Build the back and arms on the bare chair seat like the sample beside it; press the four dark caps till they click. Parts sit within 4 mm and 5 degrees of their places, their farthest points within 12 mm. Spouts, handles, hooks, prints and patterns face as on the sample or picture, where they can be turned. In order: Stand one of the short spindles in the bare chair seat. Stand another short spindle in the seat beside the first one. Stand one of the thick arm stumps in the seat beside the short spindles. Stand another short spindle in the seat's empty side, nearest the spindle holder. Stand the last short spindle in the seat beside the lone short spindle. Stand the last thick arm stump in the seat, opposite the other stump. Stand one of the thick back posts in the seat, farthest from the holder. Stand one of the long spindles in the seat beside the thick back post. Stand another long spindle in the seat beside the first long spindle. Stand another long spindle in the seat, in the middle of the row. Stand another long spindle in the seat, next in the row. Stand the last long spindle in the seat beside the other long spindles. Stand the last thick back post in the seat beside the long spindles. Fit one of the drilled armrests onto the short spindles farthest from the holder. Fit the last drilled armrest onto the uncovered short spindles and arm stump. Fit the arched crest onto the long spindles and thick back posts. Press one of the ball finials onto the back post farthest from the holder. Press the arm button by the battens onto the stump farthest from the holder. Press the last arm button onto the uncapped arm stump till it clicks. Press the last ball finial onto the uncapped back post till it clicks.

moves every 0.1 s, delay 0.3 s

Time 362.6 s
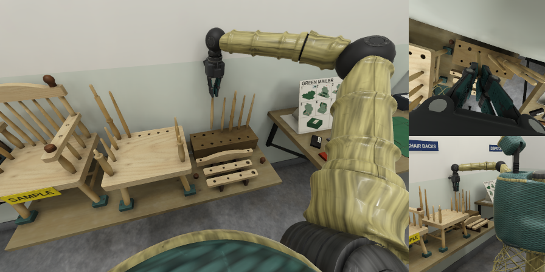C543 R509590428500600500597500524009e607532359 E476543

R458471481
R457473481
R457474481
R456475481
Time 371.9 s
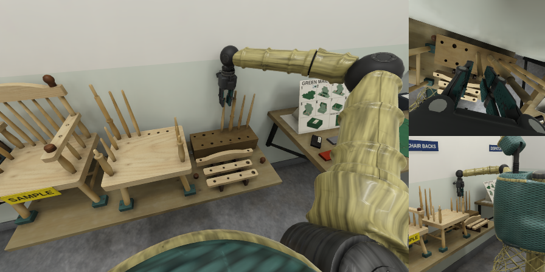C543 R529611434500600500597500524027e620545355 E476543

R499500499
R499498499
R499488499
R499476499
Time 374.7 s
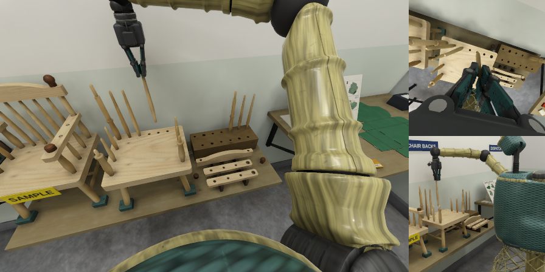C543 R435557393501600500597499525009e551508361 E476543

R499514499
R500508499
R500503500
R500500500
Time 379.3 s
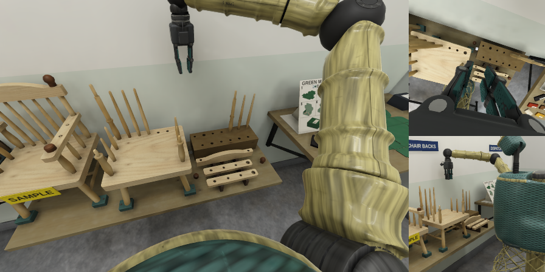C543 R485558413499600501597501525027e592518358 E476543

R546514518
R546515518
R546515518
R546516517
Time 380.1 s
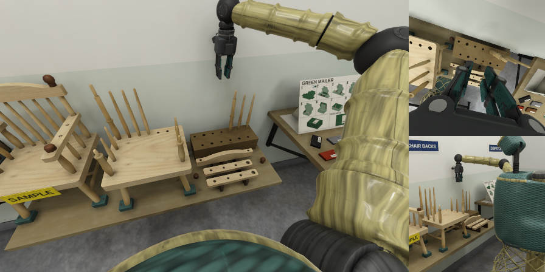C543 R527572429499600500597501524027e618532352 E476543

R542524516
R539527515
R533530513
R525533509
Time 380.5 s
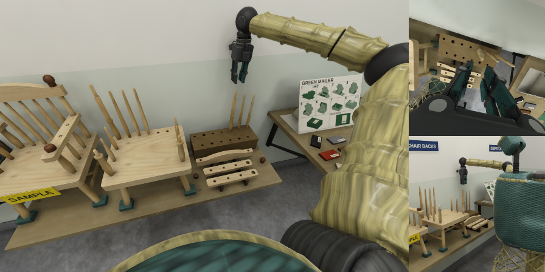C543 R547582437500600500597500524027e627539348 E476543

R513528505
R504520501
R500511499
R499506499
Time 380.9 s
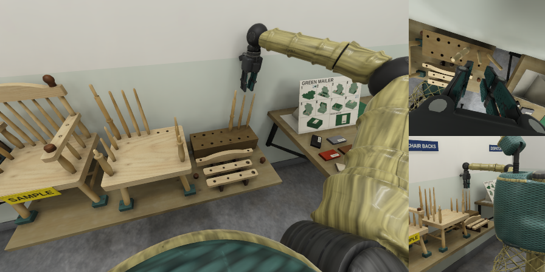C543 R558595442500600500597500524027e632546346 E476543

R499503500
hold
R499499499
hold
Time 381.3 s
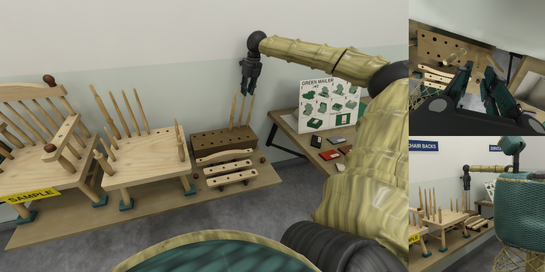C543 R559599442500600500597500524027e633547346 E476543

hold
hold
R499508500500499500500
R498517500
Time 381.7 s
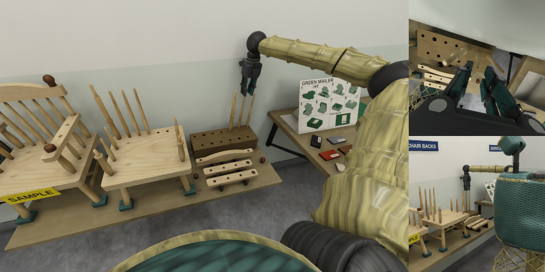C543 R559599442500600500597500524027e633547346 E476543

R499521499
R500520499
R500516499
R499511499
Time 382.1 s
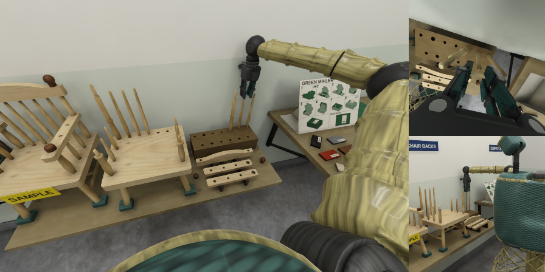C543 R558606442500600500597500524027e633548347 E476543

R499506499
hold
hold
R499499500500500500473
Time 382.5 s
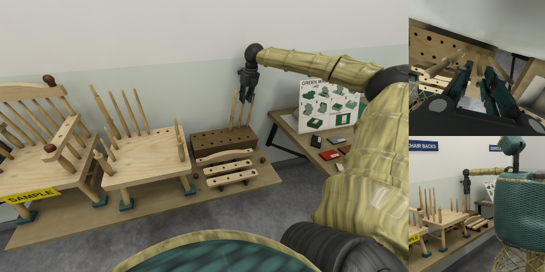C543 R558611442500600500597500524027e633550347 E476543

hold
hold
hold
R500497499
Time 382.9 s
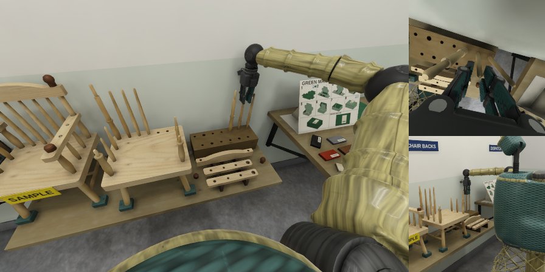C543 R558611442500600500597500524009e633550347 E476543

R499488499
R499476499
R499463496
R499456491
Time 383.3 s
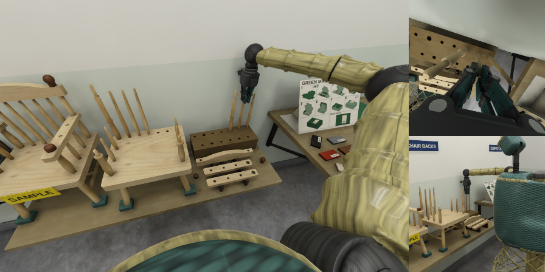C543 R558609442500600500597500524009e633550347 E476543

R495454480e505492493
R489458470
R480463467499500500500
R472466468
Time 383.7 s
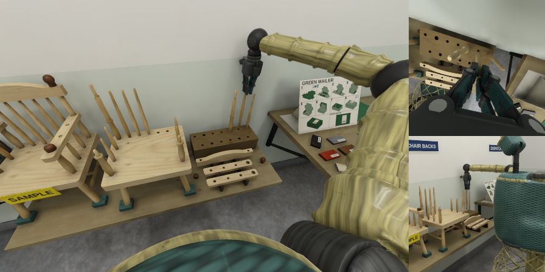C543 R557592437500600501597500524009e634545344 E476543

R464469470
R459472473
R456475476
R453477479
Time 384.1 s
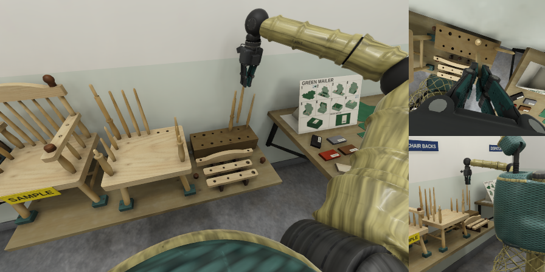C543 R546576423500600500597500524009e634540343 E476543

R452478482
R451479484
R449481485
R449482486
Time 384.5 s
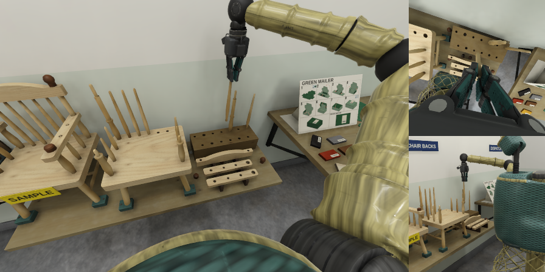C543 R527566414500600500597500524009e624530347 E476543

R449483487
R448485488e464484512
R448487489
R447489489
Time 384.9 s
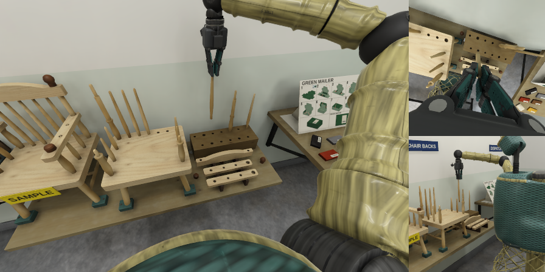C543 R504558408500600500597500524009e609520352 E476543

R447490490
R447492489
R446495489
R446499489
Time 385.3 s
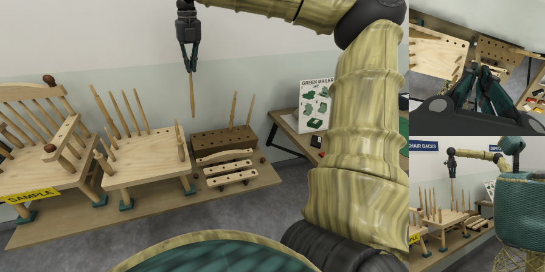C543 R481553403500600499597500524009e591513357 E476543

R447504488
R449509488
R455519488501500501500
R464526489
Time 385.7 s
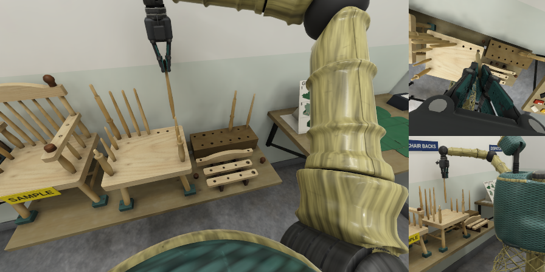C543 R457553398500600499597500524009e570509360 E476543

R479526493
R492522497
R499515499
R501508499
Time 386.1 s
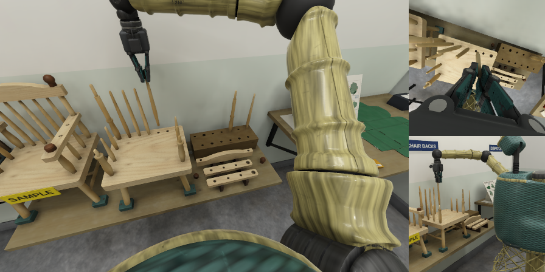C543 R441562394500600500597500525009e558510362 E476543

hold
hold
hold
hold
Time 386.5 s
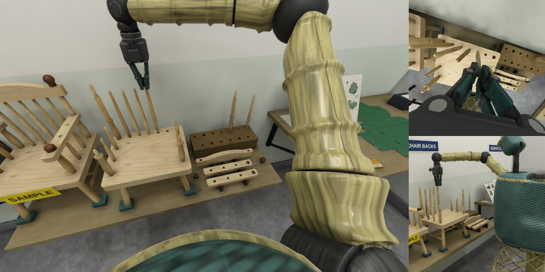C543 R441567393500600500597500524009e558512363 E476543

R500500500
R501500500
R501501500
hold
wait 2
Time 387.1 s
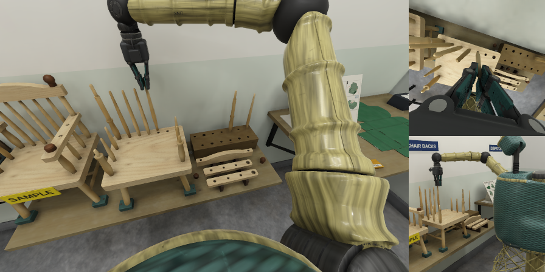C543 R441567393500600500597500524009e558512363 E476543

R500503500
R500506501
R500508501
R500509500
R499511499
